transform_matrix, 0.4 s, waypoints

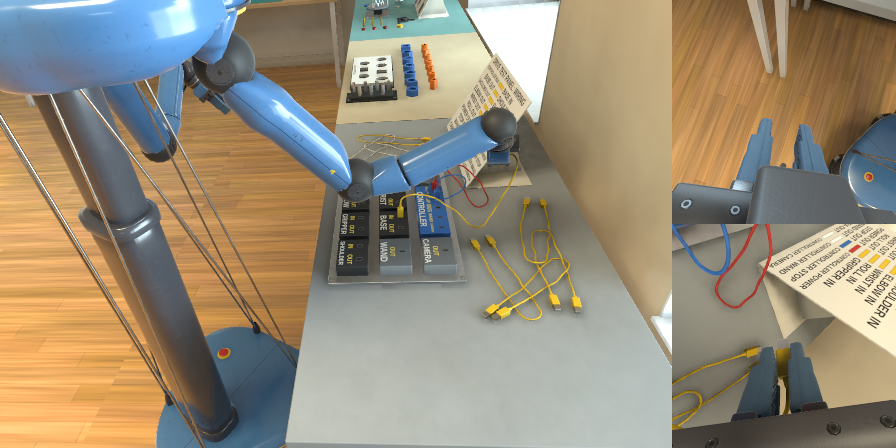R 558 -605 190, 70 14 -70, 65 29 70, 15. L 528 336 180, 41 -38 -83, -77 -63 -10, 25. Base. Camera -520 -898 807, 63 49 -60, 55 -83 -9
right matrix: -0.304 0.651 0.696 0.558 0.947 0.288 0.143 -0.605 -0.107 0.702 -0.704 0.190; gripper: 0.015
left matrix: 0.481 -0.773 0.412 0.528 -0.680 -0.626 -0.381 0.336 0.553 -0.097 -0.828 0.180; gripper: 0.025
base: 0.000 0.000 0.000

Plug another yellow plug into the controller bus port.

right matrix: -0.652 0.401 0.643 0.530 0.651 0.731 0.205 -0.569 -0.388 0.553 -0.738 0.177; gripper: 0.000
left matrix: 0.490 -0.774 0.401 0.528 -0.681 -0.627 -0.377 0.336 0.544 -0.089 -0.835 0.181
